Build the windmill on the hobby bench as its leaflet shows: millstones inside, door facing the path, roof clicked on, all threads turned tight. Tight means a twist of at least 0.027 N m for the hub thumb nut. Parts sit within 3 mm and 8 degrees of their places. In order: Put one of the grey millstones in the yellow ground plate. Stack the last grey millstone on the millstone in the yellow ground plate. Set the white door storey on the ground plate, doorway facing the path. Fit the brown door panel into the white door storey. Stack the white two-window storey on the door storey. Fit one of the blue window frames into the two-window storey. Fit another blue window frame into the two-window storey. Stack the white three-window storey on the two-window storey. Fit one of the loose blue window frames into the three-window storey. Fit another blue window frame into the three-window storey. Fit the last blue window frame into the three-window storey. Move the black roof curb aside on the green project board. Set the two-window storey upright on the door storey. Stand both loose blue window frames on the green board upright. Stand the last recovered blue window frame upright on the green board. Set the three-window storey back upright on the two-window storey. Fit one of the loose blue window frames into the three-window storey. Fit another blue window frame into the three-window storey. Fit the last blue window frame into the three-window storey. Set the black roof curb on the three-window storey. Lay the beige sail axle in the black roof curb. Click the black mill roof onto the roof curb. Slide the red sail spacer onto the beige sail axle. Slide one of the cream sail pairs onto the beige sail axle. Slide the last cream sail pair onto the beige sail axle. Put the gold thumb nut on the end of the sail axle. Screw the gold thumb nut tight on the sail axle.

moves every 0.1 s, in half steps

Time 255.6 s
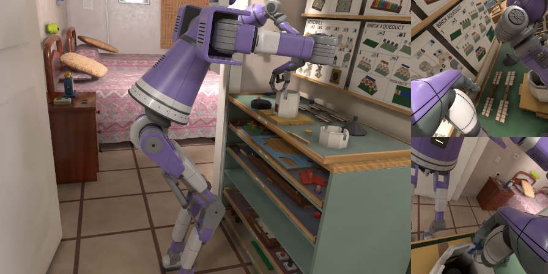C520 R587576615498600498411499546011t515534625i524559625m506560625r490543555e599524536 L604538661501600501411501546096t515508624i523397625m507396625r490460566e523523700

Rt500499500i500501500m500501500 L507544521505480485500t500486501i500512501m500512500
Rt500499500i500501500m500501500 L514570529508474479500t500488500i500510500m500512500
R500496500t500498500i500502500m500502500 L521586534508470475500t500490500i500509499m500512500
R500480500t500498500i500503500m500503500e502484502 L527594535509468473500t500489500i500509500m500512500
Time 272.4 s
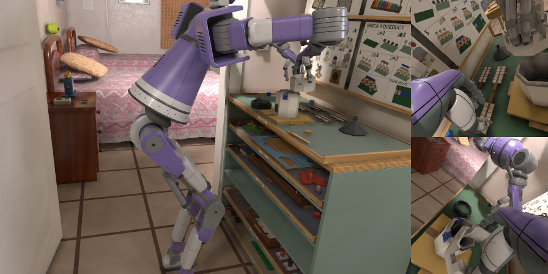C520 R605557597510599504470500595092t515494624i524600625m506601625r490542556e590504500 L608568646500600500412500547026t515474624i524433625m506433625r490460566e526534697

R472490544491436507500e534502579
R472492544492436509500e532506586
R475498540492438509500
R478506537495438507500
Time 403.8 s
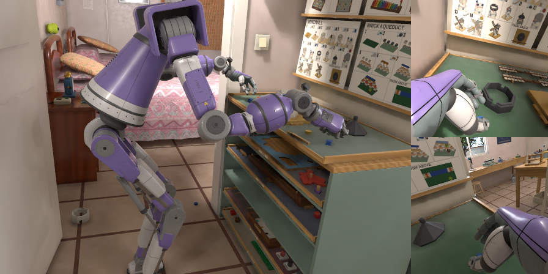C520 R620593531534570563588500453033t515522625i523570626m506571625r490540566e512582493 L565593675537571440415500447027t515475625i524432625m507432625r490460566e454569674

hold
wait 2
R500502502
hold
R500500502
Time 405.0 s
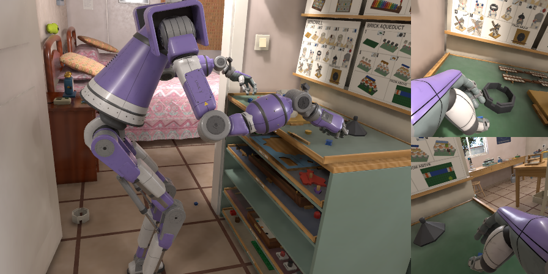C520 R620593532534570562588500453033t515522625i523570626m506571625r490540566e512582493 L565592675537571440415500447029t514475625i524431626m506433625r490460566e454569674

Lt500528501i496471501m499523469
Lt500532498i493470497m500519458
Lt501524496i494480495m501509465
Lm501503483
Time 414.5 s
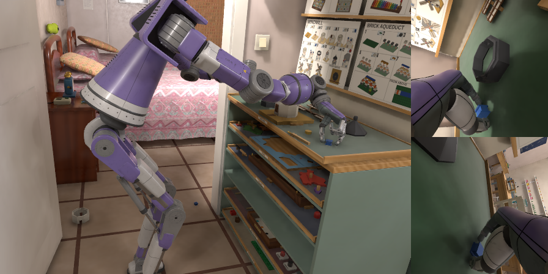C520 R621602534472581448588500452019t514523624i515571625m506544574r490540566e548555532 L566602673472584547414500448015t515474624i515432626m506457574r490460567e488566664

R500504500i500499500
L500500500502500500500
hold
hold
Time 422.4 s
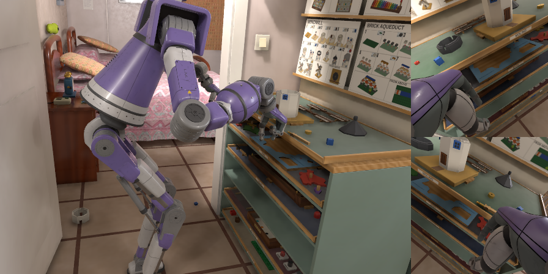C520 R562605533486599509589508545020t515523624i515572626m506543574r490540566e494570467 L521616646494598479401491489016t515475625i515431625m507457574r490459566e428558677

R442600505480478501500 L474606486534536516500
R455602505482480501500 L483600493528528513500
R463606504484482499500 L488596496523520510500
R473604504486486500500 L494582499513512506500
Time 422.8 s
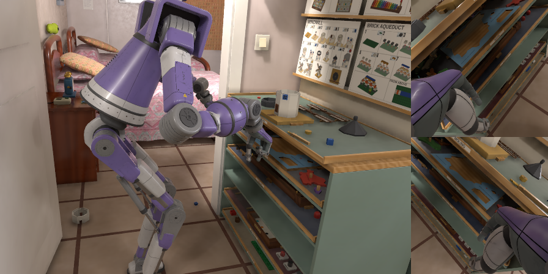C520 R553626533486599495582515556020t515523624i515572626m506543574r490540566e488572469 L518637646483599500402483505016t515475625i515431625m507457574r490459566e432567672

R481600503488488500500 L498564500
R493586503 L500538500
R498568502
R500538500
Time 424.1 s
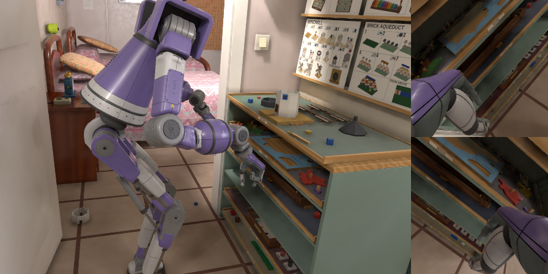C520 R551650531489599495595512528020t515523624i515572626m506543574r490540566e473584483 L515651647486599500401486497016t515475625i515431625m507457574r490459566e430573664

R497542483500562488500 L482556511501480492500
R496540485500562490500 L482554511501480492500
R494540485500562490500e463520577 L482556511503480492500
R494540485500562490500e485514552 L482556511503480492500
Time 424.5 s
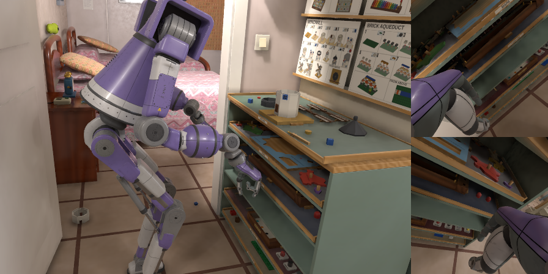C520 R550659528494600499598505483020t515523624i515572626m506543574r490540566e462590501 L512663650491600499402491483016t515475625i515431625m507457574r490459566e426578655

R497542483500558490500e505510529 L482556509503482494500
R497558481499544492500e524506504 L482556509501482494500
R496576473499526494500e537504484 L482554511501480492500
R498590465e538504488 L480556511501480492500
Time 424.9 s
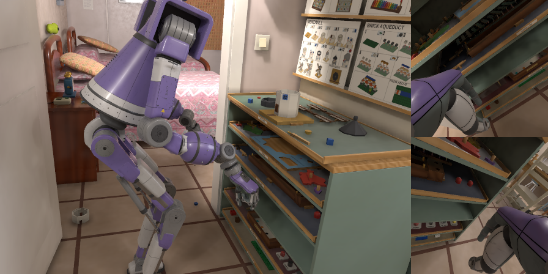C520 R549671524500600500588500453020t515523624i515572626m506543574r490540566e466591503 L508675652496600499405496469016t515475625i515431625m507457574r490459566e425584644

R496594463e534506506 L482550509503482492500
R493590466 L487544508503486494500
R494574473 L489534506501488496500
R497542483 L495520505
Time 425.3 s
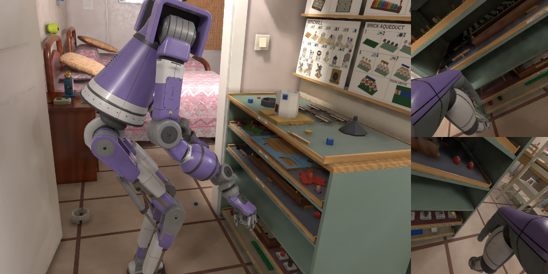C520 R549689517501600500588500452020t515523624i515572626m506543574r490540566e473593505 L505684654500600500409500459016t515475625i515431625m507457574r490459566e426588635

R499516494
L500500500502500500500
hold
R500500500
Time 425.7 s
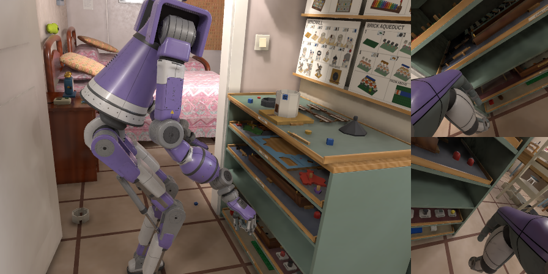C520 R548691516501600500588499452020t515523624i515572626m506543574r490540566e474593506 L505685654501600500409501458016t515475625i515431625m507457574r490459566e427588633

B500500501
B498501508
B495503521
B491505537
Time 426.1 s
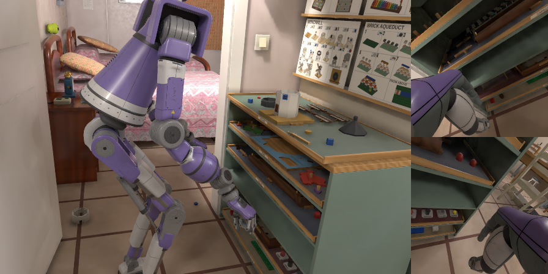C520 R549691519501600500589500455020t515523624i515572626m506543574r490540566e475593507 L502685656500600500410501456016t515475625i515431625m507457574r490459566e424588633

B487506552
B484507563
B482509571
B481509575
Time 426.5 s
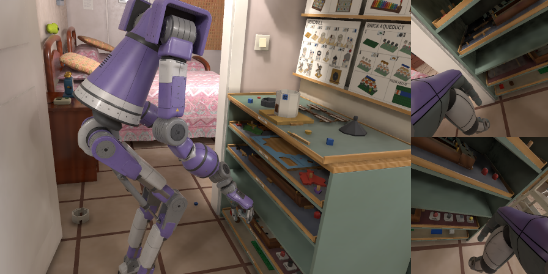C520 R548691537501600500596499471020t515523624i515572626m506543574r490540566e477593513 L479685664500600500419501441016t515475625i515431625m507457574r490459566e406588629

B481509574
B482508572
B483508566
B486507556
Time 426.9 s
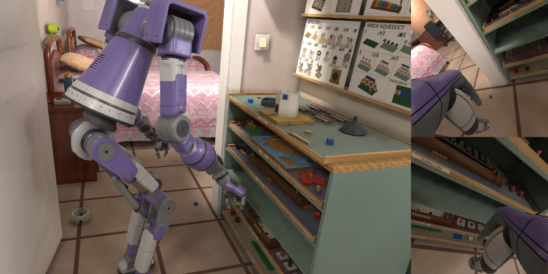C520 R543691559501600500600499491020t515523624i515572626m506543574r490540566e479593520 L449685669501600500433501426016t515475625i515431625m507457574r490459566e385588619

B489506544
B493503529
B497501514
B500500507
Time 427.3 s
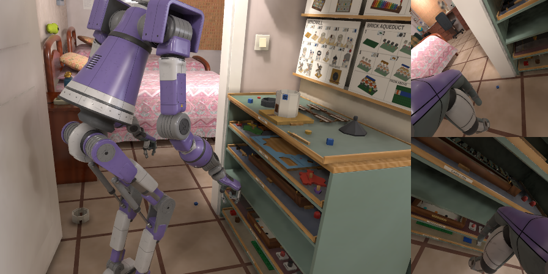C520 R540691568501600500600499500020t515523624i515572626m506543574r490540566e479593524 L435685669501600501440501420016t515475625i515431625m507457574r490459566e377588613

B500499512
B500499524
B500498536
B500498546
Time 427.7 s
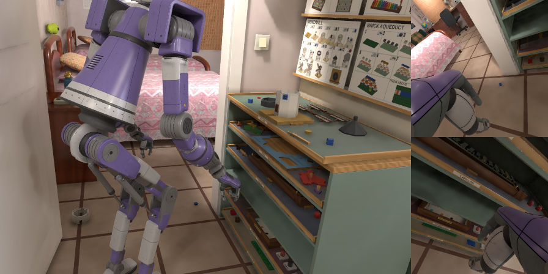C520 R540691575501600500600499506020t515523624i515572626m506543574r490540566e482593527 L429685669500600501445501416016t515475625i515431625m507457574r490459566e374588610

B499497554
B499497563
B499496569
B500496575
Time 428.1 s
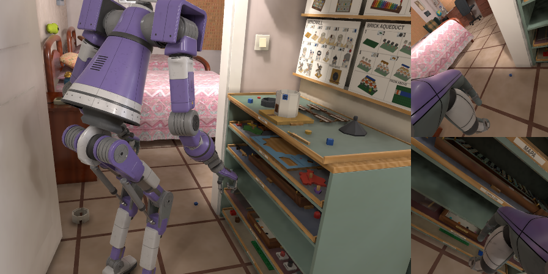C520 R537691590501600500598499521020t515523624i515572626m506543574r490540566e488593535 L414685666500600501458501409016t515475625i515431625m507457574r490459566e368588598

B500495579
B500495582
B499495582
B499496581
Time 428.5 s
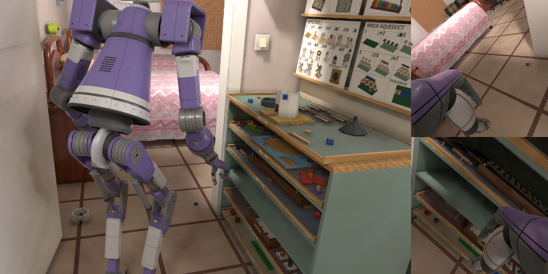C520 R529691615500600500589499545020t515523624i515572626m506543574r490540566e495593548 L390685657500600501483501402016t515475625i515431625m507457574r490459566e363588581

B500496583
B500496578
B500496573
B499496568
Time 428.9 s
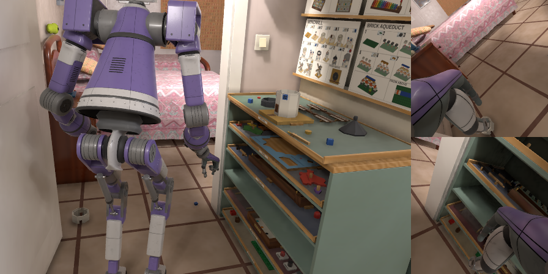C520 R515691635500600501576499565020t515523624i515572626m506543574r490540566e498593562 L371685645500600501506501400016t515475625i515431625m507457574r490459566e361588564

B499496562
B500497554
B500497544
B500498535
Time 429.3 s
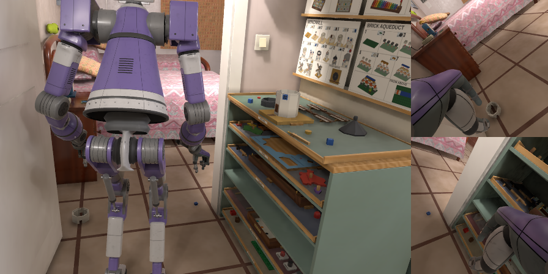C520 R504691646500600501565499576020t515523624i515572626m506543574r490540566e498593572 L359685633500600501522501402016t515475625i515431625m507457574r490459566e363588552

B500499523
B500500513
B502499505
B509498504
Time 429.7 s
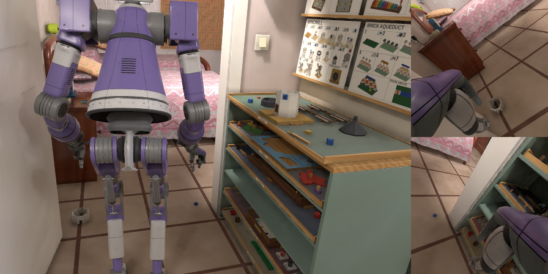C520 R500691650500600501561499579020t515523624i515572626m506543574r490540566e498593575 L356685629500600501526501404016t515475625i515431625m507457574r490459566e364588549

B520496509
B531494515
B541492519
B550491523
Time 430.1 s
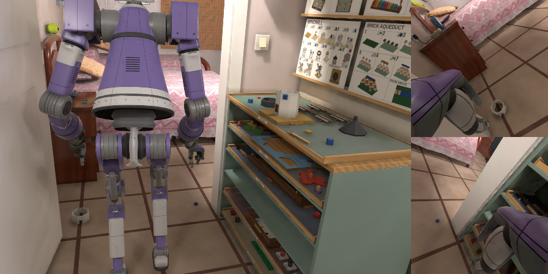C520 R497691664500600501558499581020t515523624i515572626m506543574r490540566e498593589 L355685638500600501530501405016t515475625i515431625m507457574r490459566e365588558

B557490527
B562490529
B567489531
B569489532
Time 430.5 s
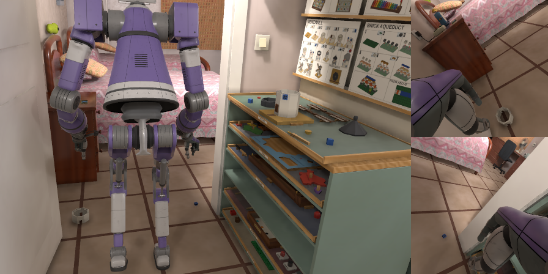C520 R489691694500600501552499586020t515523624i515572626m506543574r490540566e496593619 L349685657500600501538501407016t515475625i515431625m507457574r490459566e366588578

B570488533
B569488532
B566489531
B560490528
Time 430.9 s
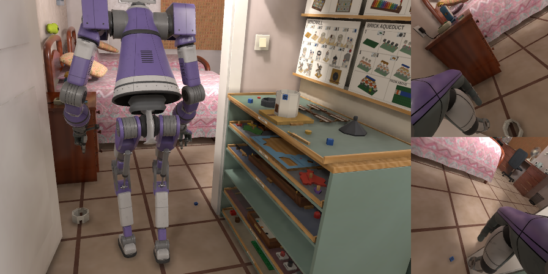C520 R477691728500600500543500590020t515523624i515572626m506543574r490540566e491593654 L342685678500600500546501411016t515475625i515431625m507457574r490459566e366588601

B552491525
B545492521
B536493517
B527495512
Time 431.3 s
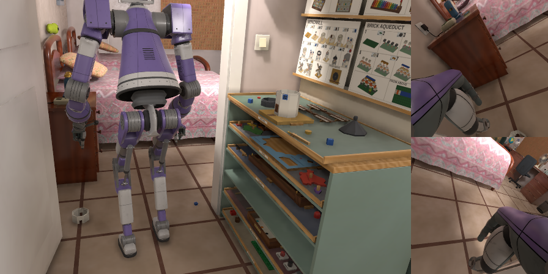C520 R467691750500600500537500593020t515523624i515572626m506543574r490540566e486593677 L335685691500600500552500414016t515475625i515431625m507457574r490459566e364588616

B516497508
hold
hold
hold
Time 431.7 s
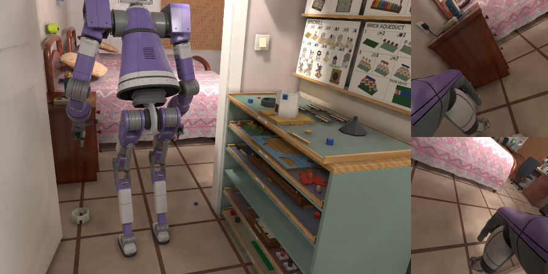C520 R465691754500600501536500593020t515523624i515572626m506543574r490540566e484593682 L333685694500600500553501415016t515475625i515431625m507457574r490459566e364588619

hold
hold
hold
hold
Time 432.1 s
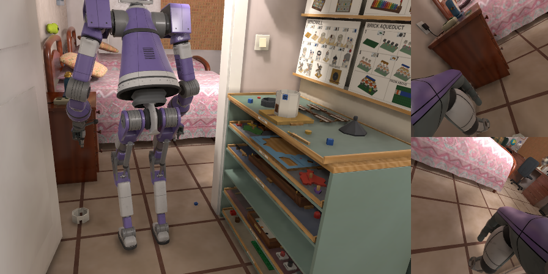C520 R465691754500600501536499593020t515523624i515572626m506543574r490540566e484593682 L334685694500600501553501415016t515475625i515431625m507457574r490459566e364588619

hold
R500506498 L500506498
R500512498e500512500 L500512498e504512501
R500520498e502520498 L500520498e504520499
R503526496e504528499 L502526498e504528499
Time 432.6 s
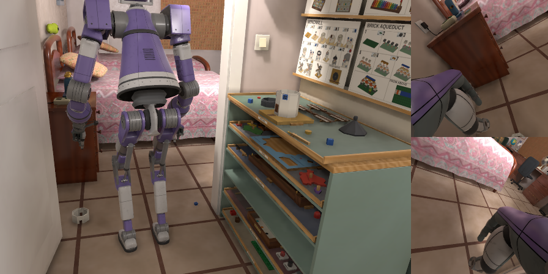C520 R465694754500600500536500593020t515523624i515572626m506543574r490540566e484595682 L334687693500600500553500415016t515475625i515431625m507457574r490459566e365590619

R500530500500500500500e502532500 L500530498500500500500e504532501
R500538500e500538500 L500536500e504538501
R500544500e500542502 L500544500e504542503
R500550498e499544506 L500550500e505546507
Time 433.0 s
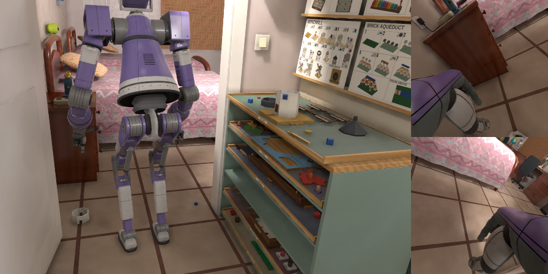C520 R466702753500600500536500593020t515523624i515572626m506543574r490540566e484602682 L334695693500600500553500415016t515475625i515431625m507457574r490459566e365598619

R500554500e498542512 L500554500e506546511
R500552500e498542512 L500552500e504544511
R500544502e499540506 L500544500e501540504
R500540500e502540502 L500540500e502540502
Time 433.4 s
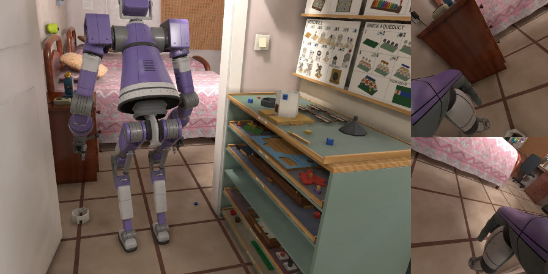C520 R466712753500600500536500593020t515523624i515572626m506543574r490540566e484611684 L334706693500600500553500415016t515475625i515431625m507457574r490459566e366607621

R500544500e501540506 L500544500e503542505
R500542500e503540507 L500542500e501540504
R500542500e501538506 L500542500e501540504
R500540500e501538504 L500540500e501538504
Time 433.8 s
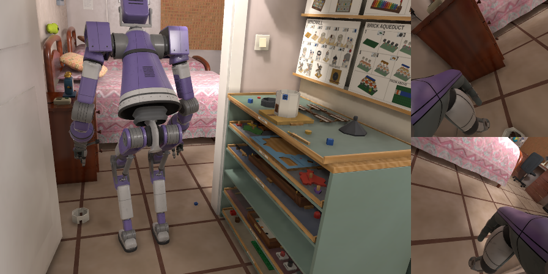C520 R466721753500600500536500593020t515523624i515572626m506543574r490540566e484619685 L334715693500600500553500415016t515475625i515431625m507457574r490459566e366615622

R500540500e500538502 L500542500e501540504
R500542500e497540504 L500542502e501540504
R500542500e497540504 L500542502e501540504
R500542500e498540502 L500542500e502540502
